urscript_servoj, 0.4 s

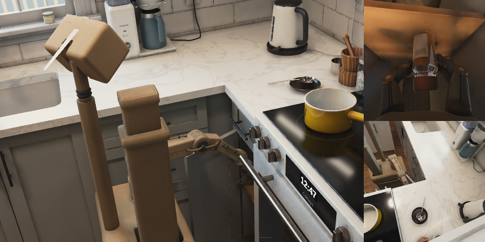R joints 79 83 53 -7 14 -88, 152 -513 482, 9 -53 -84, 99 15 1, 34, tips 0 -24 121, 10 26 123, -10 23 123. Torso joints 166. Camera -1335 148 1745, 85 -19 -50, -27 -96 -9
servoj([1.3863, 1.4486, 0.9183, -0.1299, 0.2418, -1.5308])
rq_move(174)
set_thumb([0.000, -0.024, 0.121])
set_index([0.010, 0.026, 0.123])
set_middle([-0.010, 0.023, 0.123])
set_torso([0.166])

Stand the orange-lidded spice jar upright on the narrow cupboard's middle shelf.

servoj([1.3888, 1.4483, 0.9198, -0.1272, 0.2403, -1.5458])
rq_move(154)
set_thumb([0.000, -0.030, 0.122])
set_index([0.010, 0.031, 0.123])
set_middle([-0.010, 0.029, 0.123])
